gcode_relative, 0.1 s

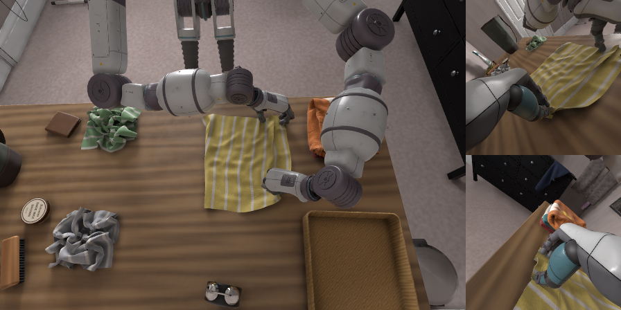R 474 292 802, 0 1 -100, -3 100 1, 48, tips 21 24 153, 30 92 155, 6 92 154. L 762 289 839, -3 -4 -100, 29 95 -5, 0, tips 21 -48 154, 30 -63 154, 11 -63 156. Base. Camera 1000 196 1641, -41 -6 -91, -1 100 -6

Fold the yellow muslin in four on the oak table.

T1 G91 G1 X-0.1 Y-0.4 Z-3.2 A0.0 B0.0 C0.0 S48.4
